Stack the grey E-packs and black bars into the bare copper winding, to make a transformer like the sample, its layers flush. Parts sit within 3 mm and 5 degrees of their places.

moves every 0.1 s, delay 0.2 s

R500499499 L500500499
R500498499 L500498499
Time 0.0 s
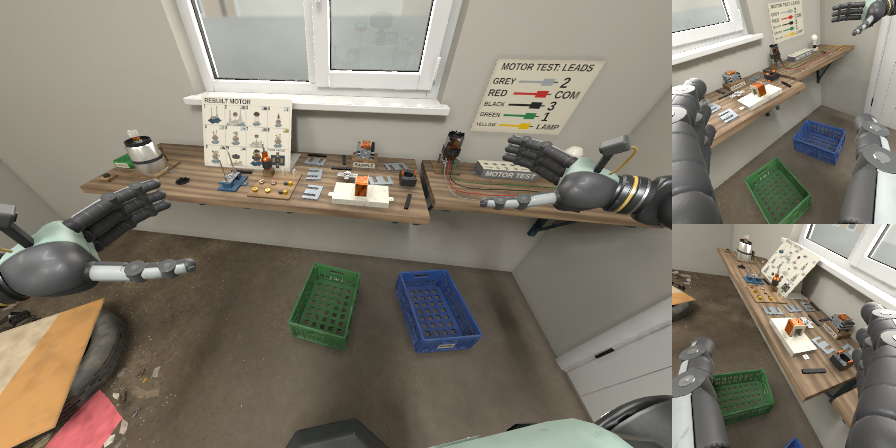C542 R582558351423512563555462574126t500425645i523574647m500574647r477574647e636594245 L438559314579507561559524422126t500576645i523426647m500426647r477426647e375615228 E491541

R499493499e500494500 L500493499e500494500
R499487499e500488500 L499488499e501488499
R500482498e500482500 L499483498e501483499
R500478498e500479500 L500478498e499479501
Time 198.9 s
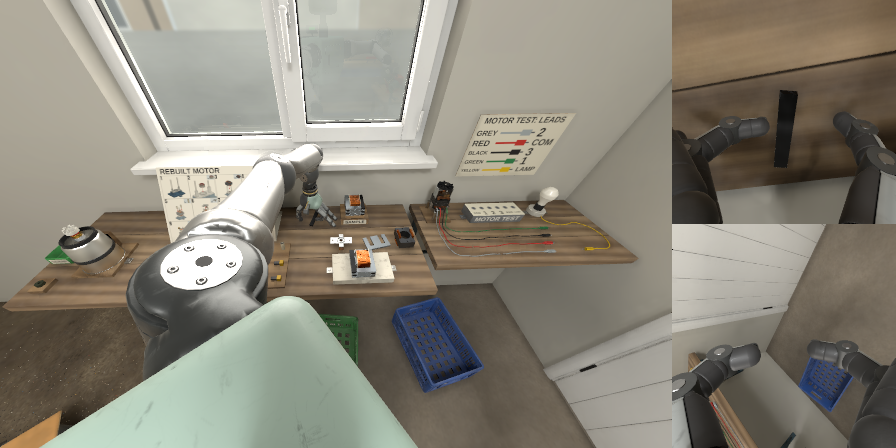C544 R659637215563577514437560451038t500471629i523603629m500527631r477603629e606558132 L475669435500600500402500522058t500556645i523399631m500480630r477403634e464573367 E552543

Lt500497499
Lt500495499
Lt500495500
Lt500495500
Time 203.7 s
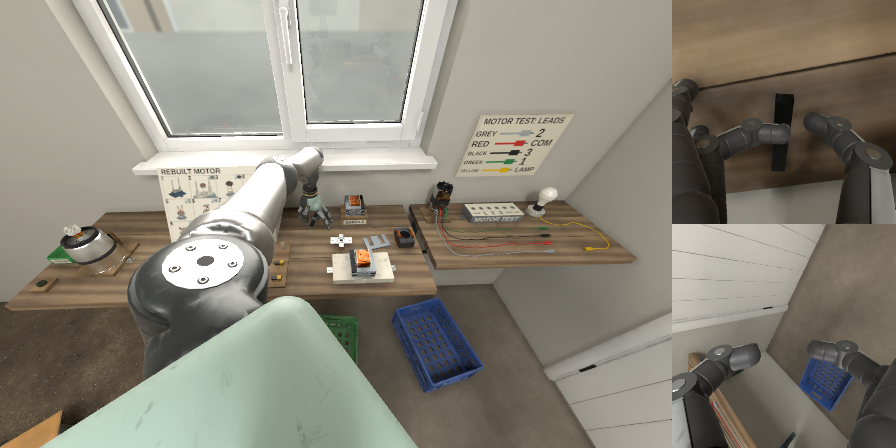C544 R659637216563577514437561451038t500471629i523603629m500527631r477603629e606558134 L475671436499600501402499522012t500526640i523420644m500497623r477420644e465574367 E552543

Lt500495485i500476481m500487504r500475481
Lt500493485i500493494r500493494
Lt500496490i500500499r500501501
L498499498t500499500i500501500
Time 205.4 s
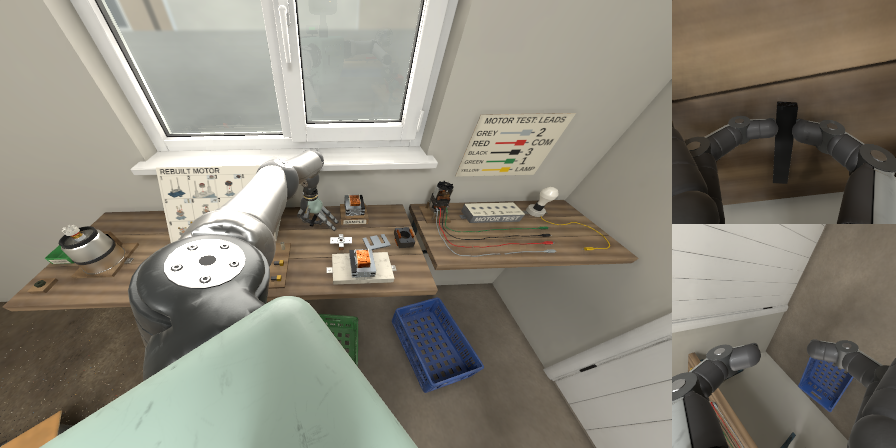C544 R659637215563577514437560451038t500471629i523603629m500527631r477603629e606558132 L475674435500600501403499523011t500516628i523398630m500487629r477398630e465576366 E552543

L498484499i500508506r500506505
L499478499t500486492i500508506r500506505
L500475498r500507505
L502474497i500506504
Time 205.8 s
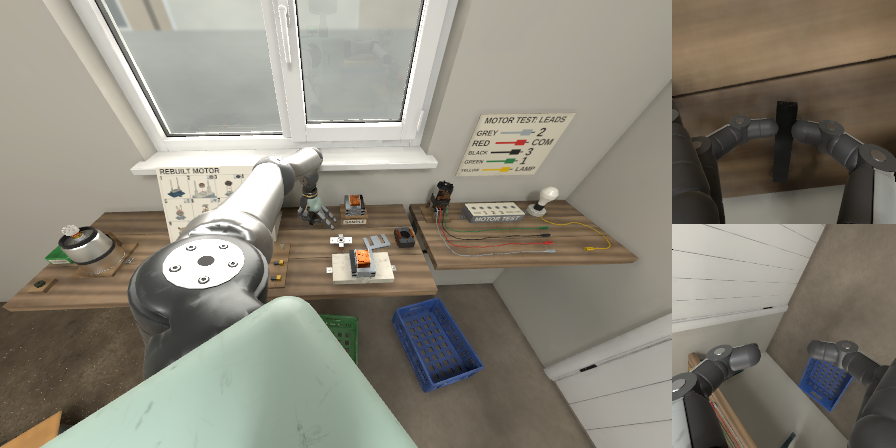C544 R659637215563577514437560451038t500471629i523603629m500527631r477603629e606558132 L475671435499600501403499523010t500516628i523405635m500488630r477404635e462573366 E552543

L504476495i500503502
L508478492504500500500m500523484r500504502
L512479490508499499500i500502501r500504502
L514478487510498498500r500504502
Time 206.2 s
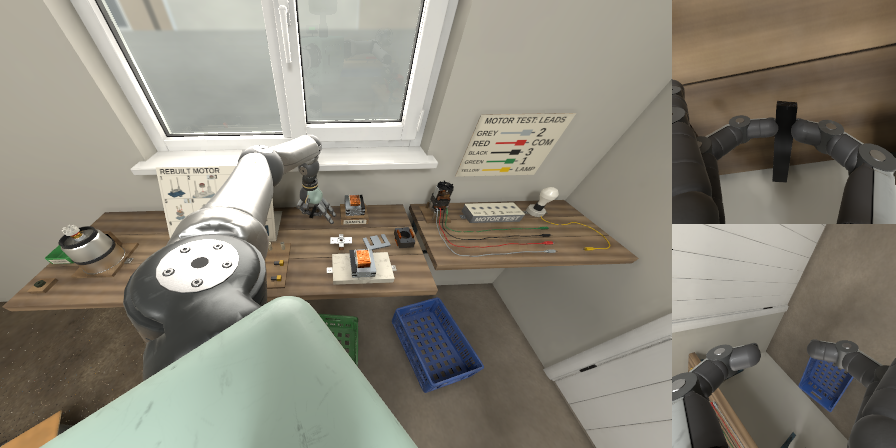C544 R659637215563576514437561451038t500471629i523603629m500527631r477603629e606558132 L476661434499600501403499523010t500515628i523412640m500487630r477411640e456567367 E552543

L521478482512498497500r500505503
L526479478514498497500i500502501r500505503
L532485473514498496500
L537496467513498494500i500503501r500502501
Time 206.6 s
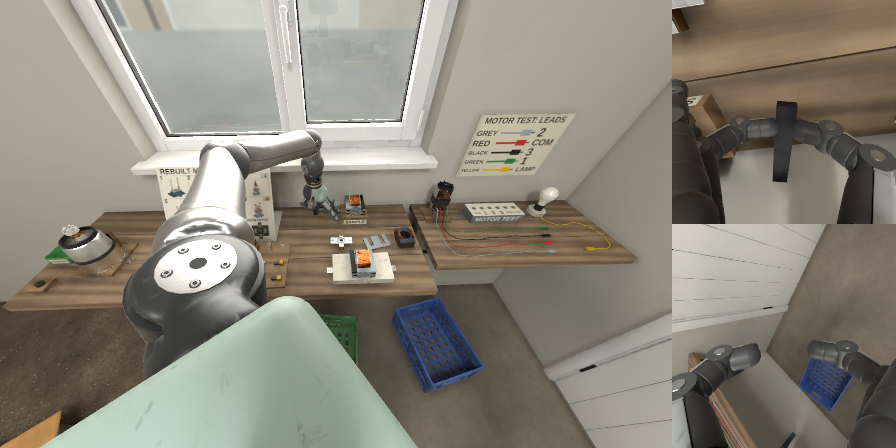C544 R659637215563576514438561451038t500471629i523603629m500527631r477603629e606558132 L483652429501599515402498520010t500515628i523414641m500487630r477415642e438562363 E552543

L540501461511497493500
L540498458508497492500i500503501
L538493457504497492500i500504502
L536491455501497493500i500505502r500501500
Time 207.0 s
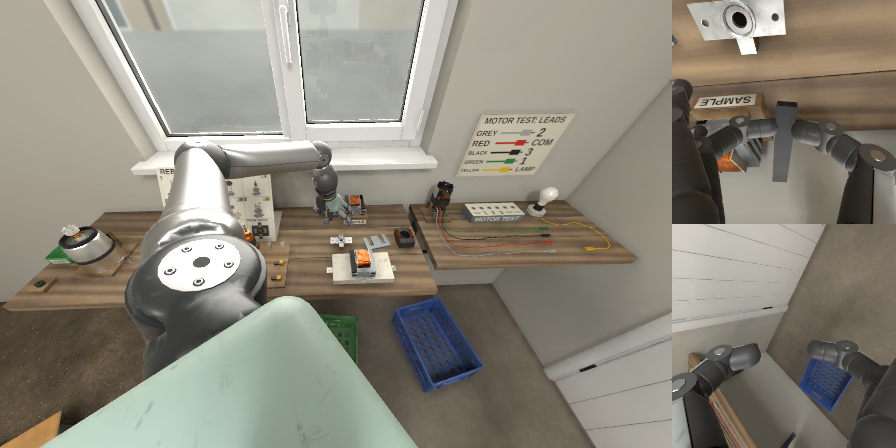C544 R659637215563577514437560451038t500471629i523603629m500527631r477603629e606558133 L498649416507593535401502515010t500515628i523417643m500487630r477419644e429561360 E552543

L533492455498498494500
L532493454495498495500
L531495452492497497500r500502501e528503510
L529499452489497500500e534501512
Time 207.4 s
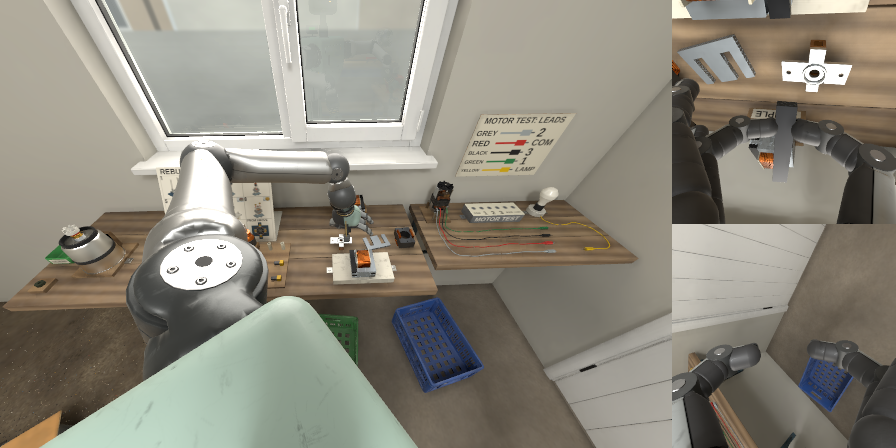C544 R659637215563577514437560451038t500471629i523603629m500527631r477603629e606558133 L514646397515591538401512511010t500515628i523422645m500487630r477420644e432562361 E552543

L527503451486496502500e539499512
L525507449483496506500e548493512
L521509453482497509500e551489509
Re501498501 L517510461484497510500e548487506
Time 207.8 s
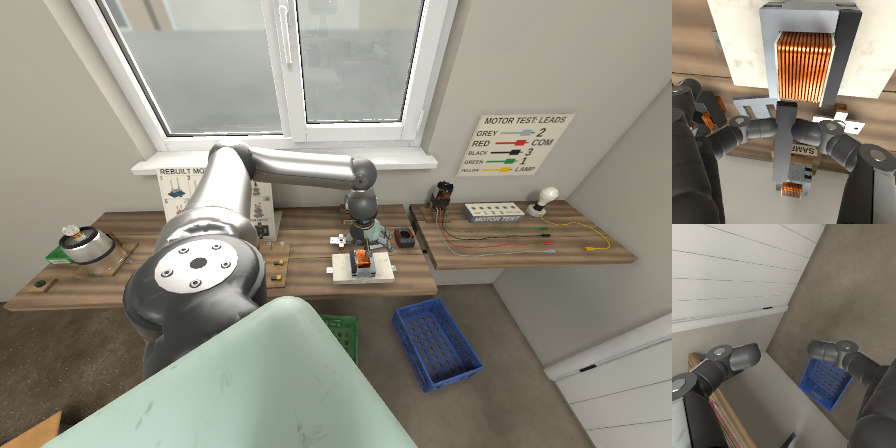C544 R659637215563577514437560451038t500471629i523603629m500527631r477603629e606558133 L527645375515596524401514504010t500515628i523423645m500487630r477422645e446563365 E552543

L511513472488497507500e536490503
L505516486494499504500e521495500
L501514495498500501500e511499500
Le504500500
